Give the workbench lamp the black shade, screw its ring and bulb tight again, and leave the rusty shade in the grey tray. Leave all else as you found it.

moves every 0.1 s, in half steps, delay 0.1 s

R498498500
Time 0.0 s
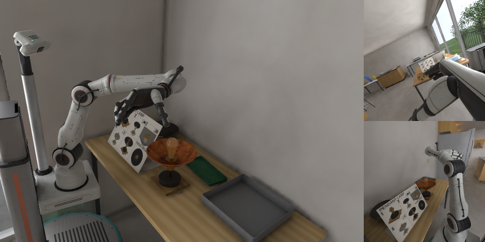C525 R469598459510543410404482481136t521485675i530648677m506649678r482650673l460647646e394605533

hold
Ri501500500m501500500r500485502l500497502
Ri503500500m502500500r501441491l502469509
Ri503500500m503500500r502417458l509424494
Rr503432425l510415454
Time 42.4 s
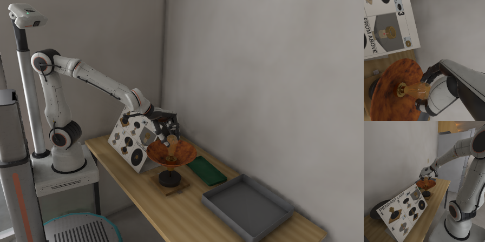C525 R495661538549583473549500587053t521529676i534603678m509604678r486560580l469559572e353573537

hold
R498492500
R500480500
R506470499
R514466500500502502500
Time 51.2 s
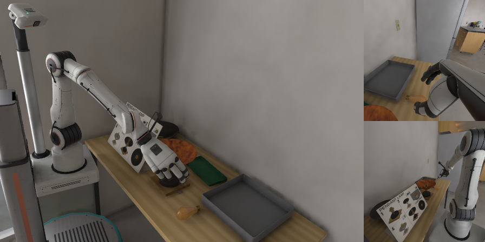C525 R503666481542586529558500418070t521520677i534612678m509612678r486557594l470555584e371573532

R491468541493504511500
R491466545493504511500
R492468551493506513500
R492474567492508517500
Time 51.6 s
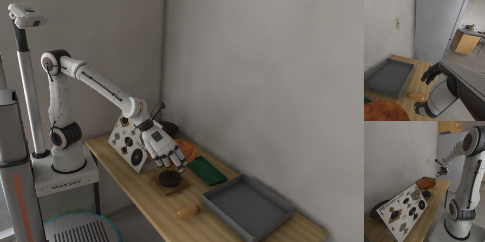C525 R501659489537590524555500416070t521520677i534612678m509612678r486557594l470555584e364573535

R489480584490510519500
R491492598490512521500
R492508606491514523500
R494528607491516525500
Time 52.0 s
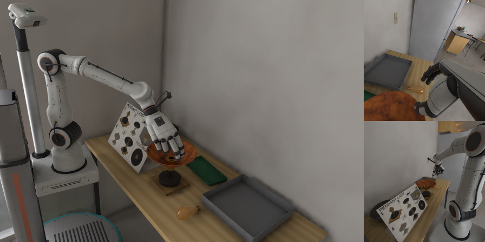C525 R498655508526596512546499411070t521520677i534612678m509612678r486557594l470555584e363573535

R496544605491516525500
R497560597493518527500
R498572589495520529500
R498576569497516523500
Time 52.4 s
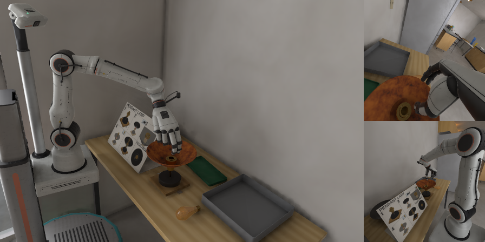C525 R496665528510600502532499405070t521520677i534612678m509612678r486557594l470555584e380574539

R497570547498510514500
R497556525501504510500
R497542508
R498532500
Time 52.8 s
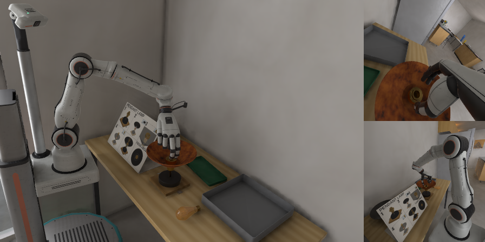C525 R496678537500600499525499403070t521520677i534612678m509612678r486557594l470555584e390577543

R496528500
R496528500
R498526500
R498518500
